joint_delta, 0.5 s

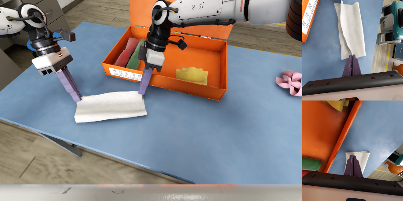R joints 103 2 -126 62 -34 68 126, 482 34 44, -28 29 -92, -96 -9 27, 2. L joints 101 44 -119 76 -55 86 -59, 450 270 42, -37 -23 -90, -91 -9 40, 2. Torso joints 302. Base. Head 0 55. Camera 142 0 460, 57 0 -82, 0 -100 0

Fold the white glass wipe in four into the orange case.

R515504481550461418519498 L469466505430505509468498 B500500500
